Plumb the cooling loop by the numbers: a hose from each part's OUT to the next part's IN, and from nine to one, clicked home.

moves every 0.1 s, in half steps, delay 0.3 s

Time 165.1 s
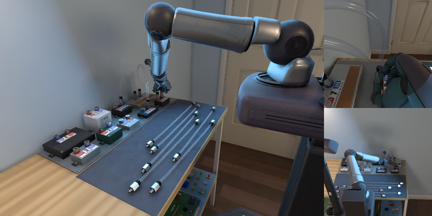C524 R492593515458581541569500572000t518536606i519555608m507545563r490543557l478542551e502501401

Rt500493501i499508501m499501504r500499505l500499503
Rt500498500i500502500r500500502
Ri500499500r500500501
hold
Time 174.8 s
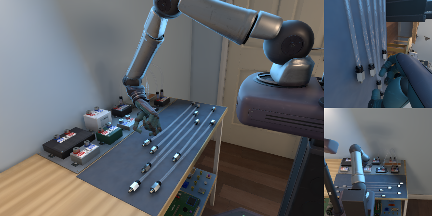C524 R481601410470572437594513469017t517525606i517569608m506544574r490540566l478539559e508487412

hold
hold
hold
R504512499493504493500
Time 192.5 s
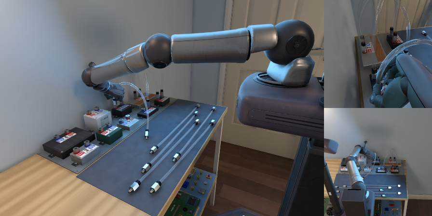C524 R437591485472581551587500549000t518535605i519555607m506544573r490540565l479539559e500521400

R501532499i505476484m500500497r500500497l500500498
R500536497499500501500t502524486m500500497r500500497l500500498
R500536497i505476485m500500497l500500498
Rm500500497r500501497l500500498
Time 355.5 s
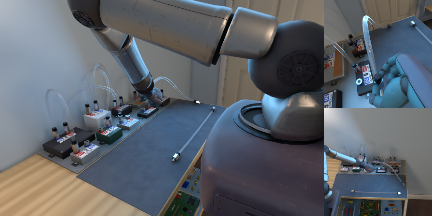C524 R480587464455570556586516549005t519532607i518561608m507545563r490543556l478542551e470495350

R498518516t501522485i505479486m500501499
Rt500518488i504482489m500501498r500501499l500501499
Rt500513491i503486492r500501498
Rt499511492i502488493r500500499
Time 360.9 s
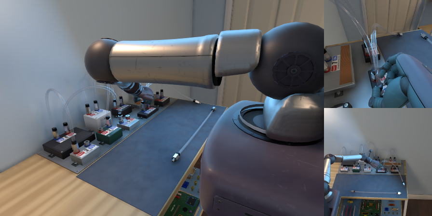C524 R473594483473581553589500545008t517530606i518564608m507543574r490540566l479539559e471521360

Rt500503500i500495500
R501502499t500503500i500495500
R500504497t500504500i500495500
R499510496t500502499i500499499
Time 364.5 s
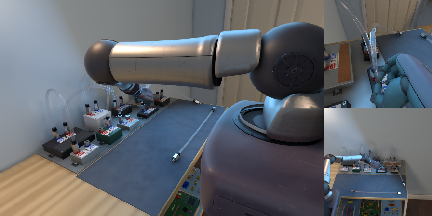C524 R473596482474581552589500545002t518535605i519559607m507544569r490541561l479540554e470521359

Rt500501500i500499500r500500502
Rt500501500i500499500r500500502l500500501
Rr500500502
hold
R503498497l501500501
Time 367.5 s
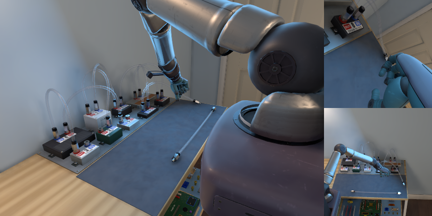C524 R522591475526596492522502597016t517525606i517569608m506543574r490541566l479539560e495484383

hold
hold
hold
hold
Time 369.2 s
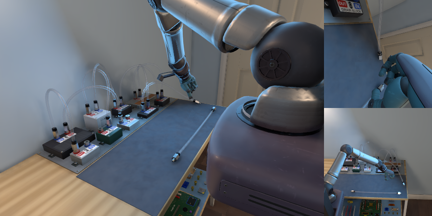C524 R538592484541590487508511599016t517525606i517569608m506543574r490541566l479539560e507483397

B500478500
hold
hold
hold
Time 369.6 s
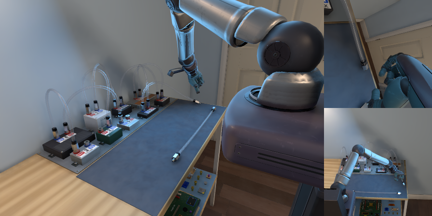C524 R549592503541590486508512599016t517525606i517569608m506543574r490541566l479539560e517483416

hold
hold
hold
hold
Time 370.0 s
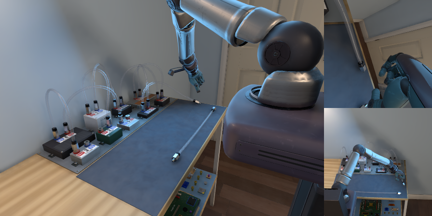C524 R549591503541590487508511599016t517525606i517569608m506543574r490541566l479539560e518483417

R500498497
hold
hold
R506532527496490504500
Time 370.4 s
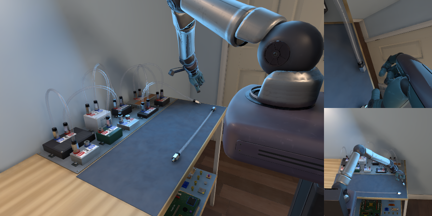C524 R550592504541590486508511599016t517525606i517569608m506543574r490541566l479539560e518483417

R508564553491480508500
R512590560490478510500
R509590547493484507500
R505576526
R501558510500496503500
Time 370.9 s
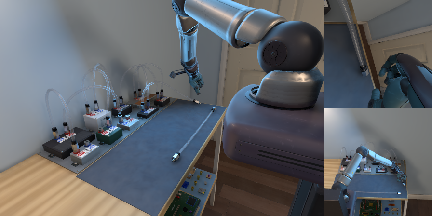C524 R550598509540591486501515599016t517525606i517569608m506543574r490541566l479539560e522486422

R500534503
hold
hold
hold
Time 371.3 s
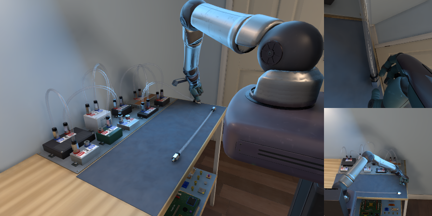C524 R551611514538591486495517598016t517525606i517569608m506543574r490541566l479539560e530497430

R500500497501500499500t501505500i501495500
R500504497500502497500
Rt500504500i500495500
Rt500502500i500495500
Ri501495500
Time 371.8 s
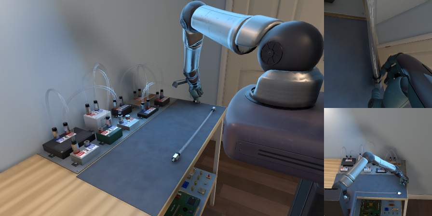C524 R551613514538591486495517598013t517527607i517567608m506543574r490541566l479539560e530498430

Rt500499500i501495500
Rt500502498i501496498
Rt501514493i502488492m500500498r500500498l500500498
Rt503524487i504481486m500500497r500500497
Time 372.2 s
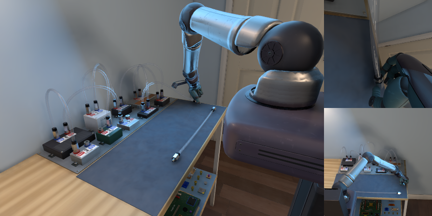C524 R551613514539591486496517598008t518530607i518561608m506543574r490541566l479539560e529500430

R500496497t503525485i505479485m500500497l501500497
R500488497t503527483i505476484m500500497r500500497
R500478497m500500497r500500497l501500498
R501462499m500500497l500500498
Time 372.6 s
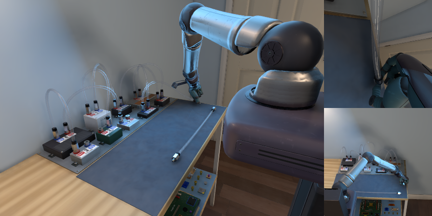C524 R551613514539591486496517598006t518531607i518560607m506544572r490541564l479539558e529500430

R503452497t502527481m500500497r500500497l500500498
R501460499
Ri505476482m500500497r500501497l500501498
R500492497
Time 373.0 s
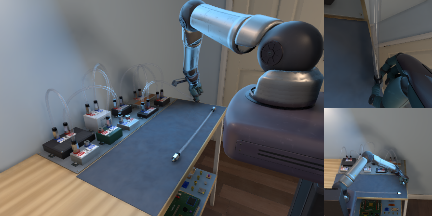C524 R551609514539591486496517598005t519531608i519560608m506544568r490540561l479540555e529497430

Rm500500497r500501498l500501498
hold
R500498492m500501498r499501498l500501498
R501496458500504500500
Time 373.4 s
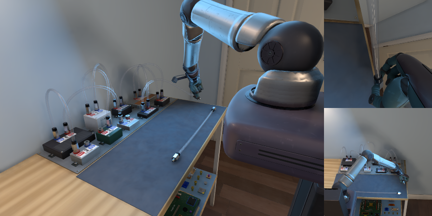C524 R551606514539591486496517598005t520532608i518560608m506544565r490541558l479541553e529494429

R499494418500508500500
R493490382500516500500
R487490367501520499500
R478490364500524500500
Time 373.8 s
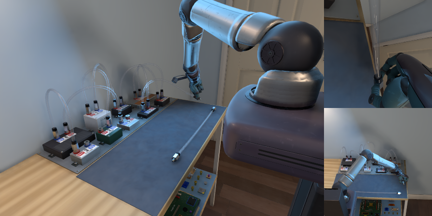C524 R551606511539591485497517598005t520532608i518560608m506545563r490542556l478542551e529493428

R470490363500526500500
R461490366500530500500
R454492367500530500500
R449492370499530499500
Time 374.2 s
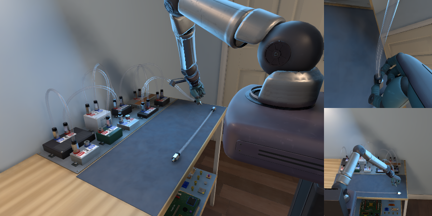C524 R548604489537591481509517598005t520532608i518560608m506545563r490542556l478542551e516485417

R443494372499530499500
R440494375499532499500
R436498377499532499500
R433500379499530501500
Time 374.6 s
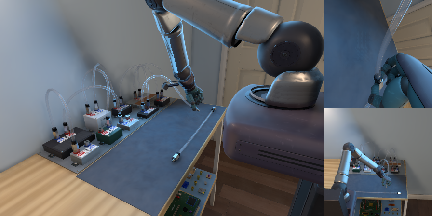C524 R540603466533591476526516595005t520532608i518560608m506545563r490542556l478542551e502482400

R427502382499530501500
R424504385499528501500
R418506387499528499500
R415510390499526499500
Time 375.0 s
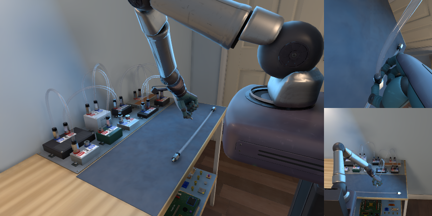C524 R529603445528591470543516589005t520532608i518560608m506545563r490542556l478542551e492482382

R411516397499526499500t499526480r500501500
R411526408499522501500
R413534420499516501500
R425534436499510501500
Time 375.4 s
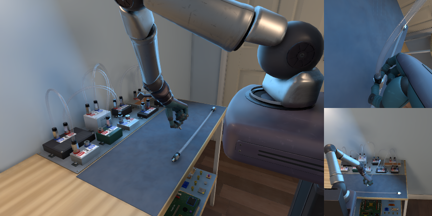C524 R514604425523591466557516581005t520532608i518560608m506545563r490542556l478542551e488483364

R438530452
R457524469
R471520481
hold
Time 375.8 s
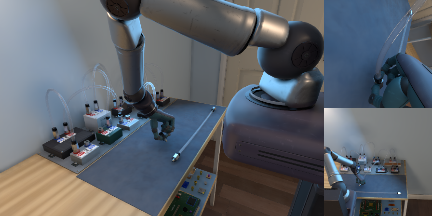C524 R500609412519591464564516575005t520532608i518560608m506545563r490543556l478542551e485487354

R494504497
hold
hold
hold
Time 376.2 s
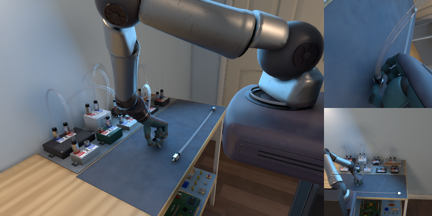C524 R494613408519591464564516575005t520532608i518560608m506545563r490543556l478542551e484491351

hold
R503500503
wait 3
Rt499515492i503486492
Rt501500500i500499500
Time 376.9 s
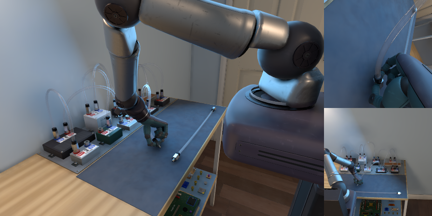C524 R494613409519591464564517575005t519532608i518560608m506545563r490543556l478542551e484491351

Rt501497500i499502500
Rt501495501i497504500
Rt499492499i498509499m500499503r500499502l500499501
Rt498494499i498508499m500499506r500497503l501497503
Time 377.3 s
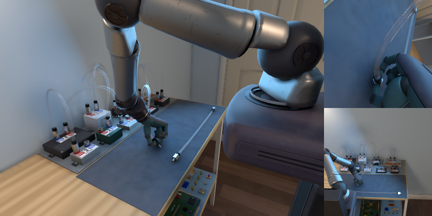C524 R494613409519591464564517575005t518532608i522560609m506545563r490543556l478542551e484491351

Rt498497499i498504499r500498506l501498505
Rt499501499m500500506r500499504
Ri500499500m500500506r500500503l500500502
Rr500500502l500500502
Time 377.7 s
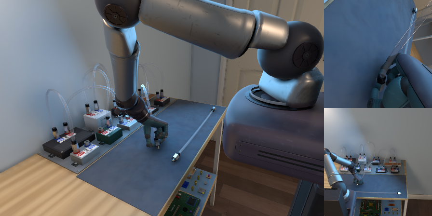C524 R494613409519591464564517575017t518524607i518568608m506544565r490541558l478540552e484491351

Rm500500503r500500502
Rr500500502
Rr500500502l501500502
Rr500500502
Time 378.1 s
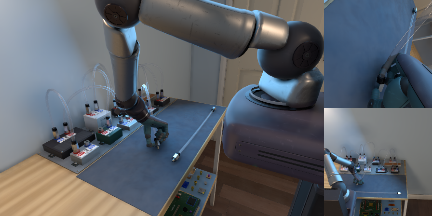C524 R494613409519591464564517575016t517525606i517569608m506543573r490540562l478539556e484491351

R501490501r500500502
R503474500l500500501
R503456500
R503448500
R501446501
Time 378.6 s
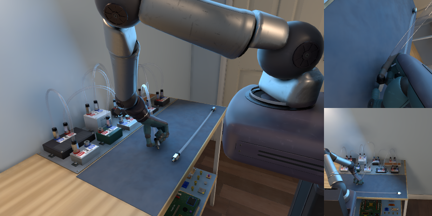C524 R494612409519591464564517575016t517525606i517569608m506543574r490540566l479539559e484491351

R503446500
R503456500
R503472500
hold
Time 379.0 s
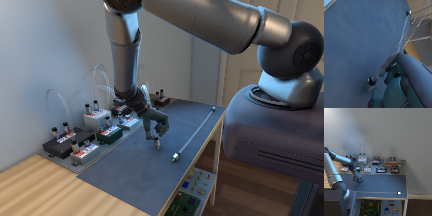C524 R494604409519591464564517575016t517525606i517569608m506543574r490540566l479539559e486485350

hold
hold
hold
hold
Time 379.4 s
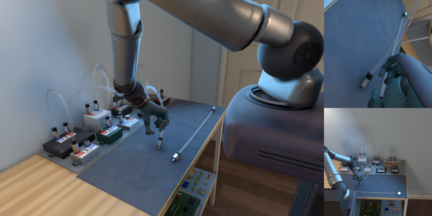C524 R494599409519591464564517575016t517525606i517569608m506543574r490540566l479539559e488481348

hold
hold
hold
hold
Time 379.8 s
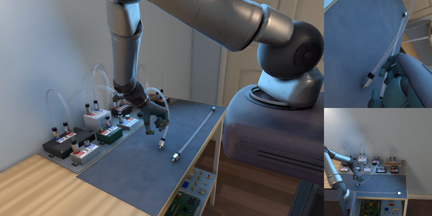C524 R494599409519591464564517575016t517525606i517569608m506543574r490540566l479539559e488481348

R490482493500508500500
R481470485500516500500
R478468485503528500500
R483478491503538500500
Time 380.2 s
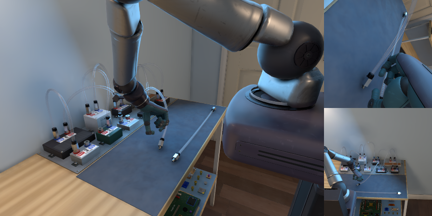C524 R494599409519591464564516575016t517525606i517569608m506543574r490540566l479539559e488481348

R490488498503546500500
R491494503503548500500
R493496504503548500500
R493498504503548500500
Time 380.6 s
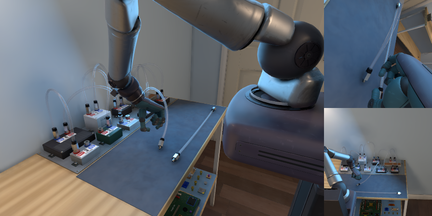C524 R491595406513592462576515563016t517525606i517569608m506543574r490540566l479539559e489479348

R494500505503548500500
R494500508504548499500
R494500508503548497500
R493500507503548497500
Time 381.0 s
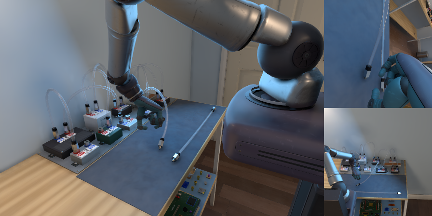C524 R488594407502593462591514539016t517525606i517569608m506543574r490540566l479539559e488481352

R493502507501548499500
R491504508503548497500
R493506510503548497500
R491506508503544497500
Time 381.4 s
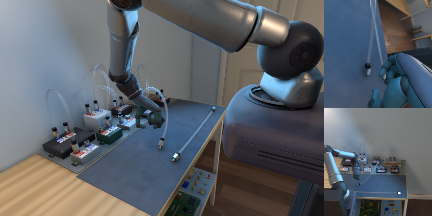C524 R487594408494593465598512515016t517525606i517569608m506543574r490540566l479539559e487483357

R496504507501532499500
R498502504
hold
hold
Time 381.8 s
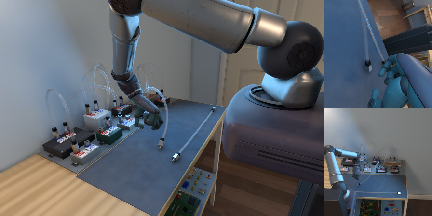C524 R485596410485594470598510485016t517525606i517569608m506543574r490540566l479539559e486486362

R536522491503500500500
R566546485
R577568482503498500500
R563572488
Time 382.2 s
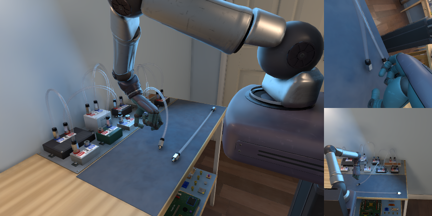C524 R484596410484594471598510480016t517525606i517569608m506543574r490540566l479539559e486486364

R540564493
R523552495
R510532499
hold
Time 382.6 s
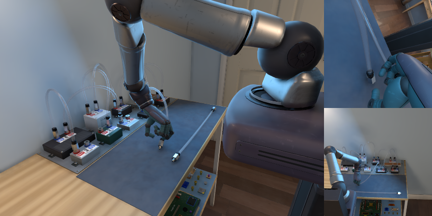C524 R495607407484595472598511481016t517525606i517569608m506543574r490540566l479539559e485489364

hold
hold
R501502501500506500500t500505500i501495500
R501504501500510500500
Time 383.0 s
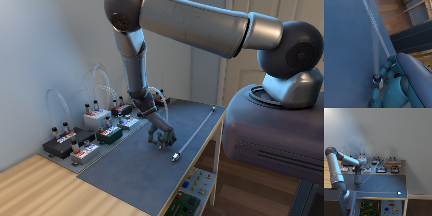C524 R497612407484595472598511481016t517525606i517569608m506543574r490540566l479539559e484493365

R501504501499510499500i500495500
Ri500495500
Rt500501500i500495500
Rt500502500i501495500
Rt500499500i500499499
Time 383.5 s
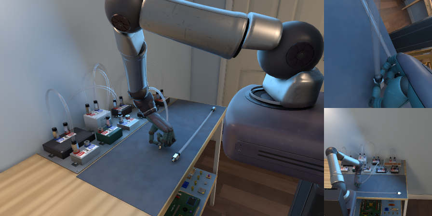C524 R497613407484595473597510477009t517530606i518564608m506543574r490540566l479539559e484494366

Rt501509496i502491495m500500499r500500498l500500499
Rt503519490i504482488m500500497r500500497l501500497
R501498499t503525485i505477484
R503490500i505477483m500500497r500500497l501501497
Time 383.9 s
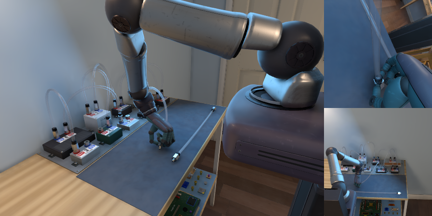C524 R497613407484595472597510477007t517530607i518561608m506543574r490540566l479539559e484494367

R503478500t503526483i506475482m500500497r500500497l501501497e502488490
R503462500m500500497e505476487
R503454500m500500497r500500497l500500498e508470485
R501462499e507474490
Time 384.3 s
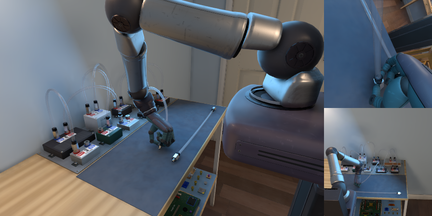C524 R497613407484595472597510477005t518532607i518560608m506543571r490540563l479539556e484494367

Rm500500497r500501497l500500498e503488494
hold
Rm500500497r500501498l500501498
hold
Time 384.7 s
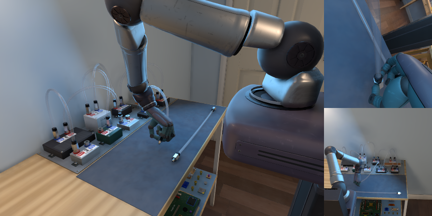C524 R497606407484595473597510476005t520532607i518560608m506543567r490540559l479540554e485490365

R501496501500498503500
R497482500505490509500t501525482m500501499r499501499l500501499
R492466497511478514500
R485456492516468517500
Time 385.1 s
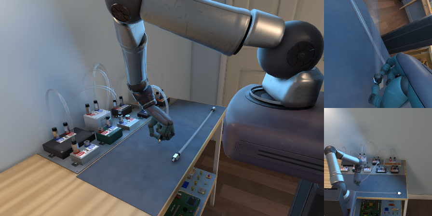C524 R497606407484595472597510477004t520532607i518560608m506543564r490541557l478541551e485489364

R478458491519464520500i506474481m500501499r500502499
R473464492519462520500
R471468492521462522500
R469472493521462522500
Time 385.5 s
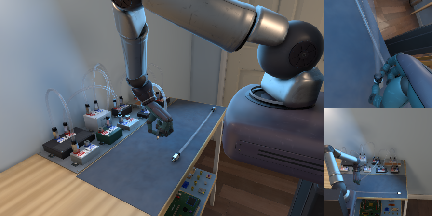C524 R495600406479595476598519490005t520533607i518561608m506544563r490542556l478542551e487483359

R468476492521462522500
R465478495522464520500
R463480496522464520500
R463480499523464522500
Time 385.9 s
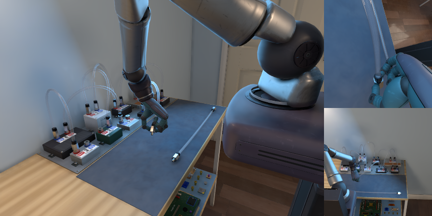C524 R489595405472594482594531515005t520533607i518561609m506545562r490543556l478542550e491474349

R465482500522462523500
R465482503523462522500
R466482508523464522500
R467484515523464522500
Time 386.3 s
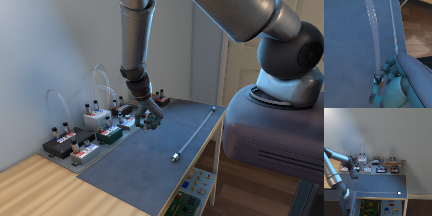C524 R483592405465593486585538536005t520533607i518561609m506545562r490543556l478542550e495468342

R468484522523464522500
R472486529525464521500t500525482
R476486536525464521500
R482488542525464521500
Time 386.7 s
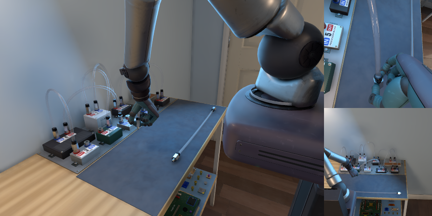C524 R475589406455589490567541561005t520533607i518561609m506545562r490543556l478542550e499463340

R486488546526464519500
R489488552526464519500
R490488553526464519500
R491490558526464519500
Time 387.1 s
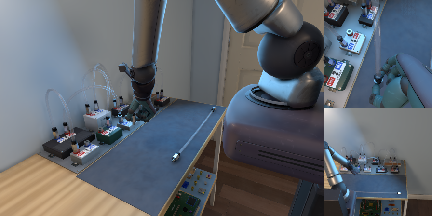C524 R471587412446584492547538580005t519533607i518561609m506545562r490543556l478542550e503458350

R491490561529464519500
R493492565529464519500
R497494569529464516500
R499498578528464515500
